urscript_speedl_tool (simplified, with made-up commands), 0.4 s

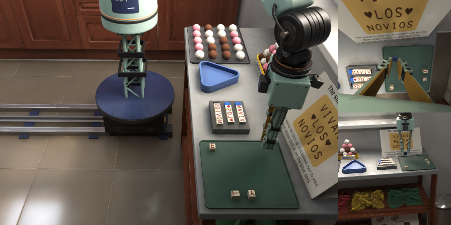R 290 676 628, 0 100 -1, -16 -1 -99, 19. Base. Camera 751, 1 68 73, 100 -1 0

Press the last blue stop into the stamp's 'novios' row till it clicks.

speedl(in_tool([-0.158, -0.179, -0.020, 0.00, 0.00, 1.39]), a=5)
rq_move(241)
set_base([0.000, 0.000, 0.000])
